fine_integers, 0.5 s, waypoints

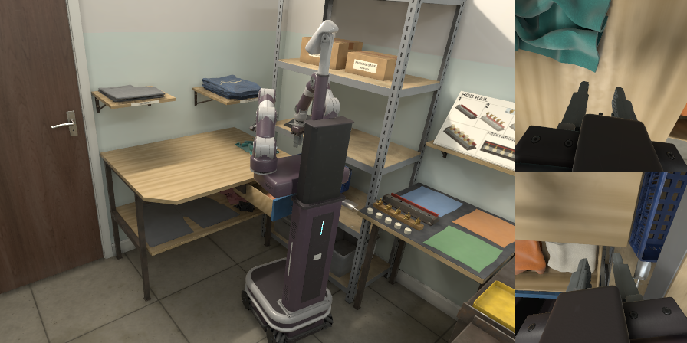R 410 -253 927, 0 0 -100, 43 -90 0, 34. L 534 -55 912, 18 0 -98, -98 -9 -18, 36. Base. Camera -1321 1018 1744, 78 -45 -43, -47 -88 6
40980,-25293,92701,-30645,-6905,74,3360,53358,-5511,91217,-22231,20395,-2050,3576,0,0,0

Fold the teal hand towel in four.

40984,-25291,92698,-30645,-6906,80,3360,57292,-6406,83425,-21638,21595,-1086,3576,-24,15,-2
